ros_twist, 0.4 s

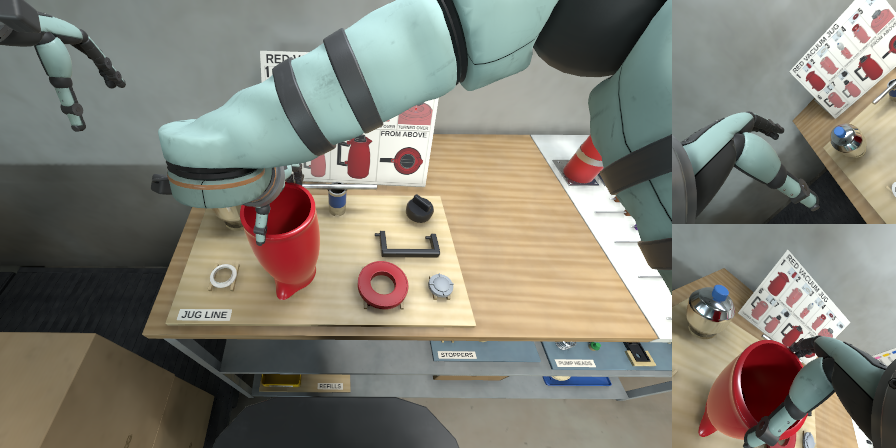R 402 87 1076, 0 0 -100, 96 -29 0, 81, tips 13 -21 98, 18 98 100, 3 97 101. L 466 304 1214, 0 0 -100, -100 0 0, 81, tips 13 10 103, 18 -89 104, 3 -89 105. Base. Head 0 48. Camera 108 2 1419, 61 0 -79, 0 -100 0

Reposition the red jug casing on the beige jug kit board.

right_twist: {linear: {x: -0.012, y: -0.025, z: 0.000}, angular: {x: 0.01, y: 0.00, z: -0.72}}
right_gripper: {position: 0.081}
right_thumb: {thumb_x: 0.000, thumb_y: 0.000, thumb_z: 0.000}
right_index: {index_x: 0.000, index_y: 0.000, index_z: 0.000}
right_middle: {middle_x: 0.000, middle_y: 0.000, middle_z: 0.000}
left_twist: {linear: {x: 0.000, y: 0.000, z: 0.000}, angular: {x: 0.00, y: 0.00, z: 0.00}}
left_gripper: {position: 0.081}
left_thumb: {thumb_x: 0.000, thumb_y: 0.000, thumb_z: 0.000}
left_index: {index_x: 0.000, index_y: 0.000, index_z: 0.000}
left_middle: {middle_x: 0.000, middle_y: 0.000, middle_z: 0.000}
cmd_vel: {linear: {x: 0.000, y: 0.000}, angular: {z: 0.000}}
head: {pan: 0.00, tilt: 0.00}
